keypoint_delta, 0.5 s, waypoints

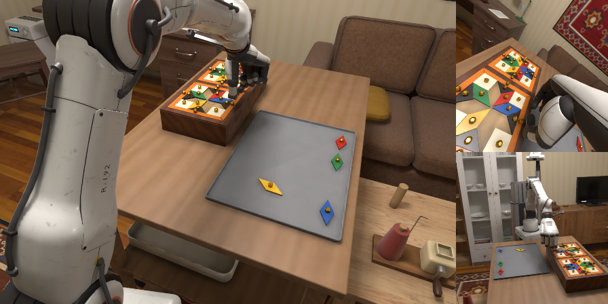R 48 471 855, 0 100 -1, 45 1 89, 4, tips 25 48 154, 25 86 157, 9 62 105, -14 57 94, -31 56 84. Base. Camera 578, 2 63 77, 100 -3 0

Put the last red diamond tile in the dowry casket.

R681530442506500505496500499t500500500i500499500m500500500r500500500l500500500 B500500500
